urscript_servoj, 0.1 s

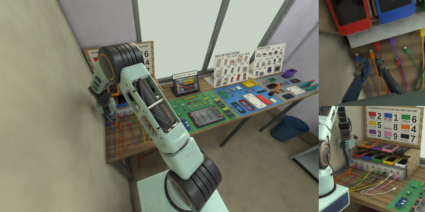R joints -21 48 9 88 -13 41 37, 546 257 57, 7 0 -100, 0 -100 0, 22. Torso joints 372. Base. Camera -5 109 708, 64 -22 -74, -32 -95 0
servoj([-0.3679, 0.8433, 0.1611, 1.5324, -0.2313, 0.7205, 0.6458])
rq_move(214)
set_torso([0.372])
set_base([0.000, 0.000, 0.0000])

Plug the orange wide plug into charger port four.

servoj([-0.3773, 0.8719, 0.1526, 1.5353, -0.2361, 0.6870, 0.6551])
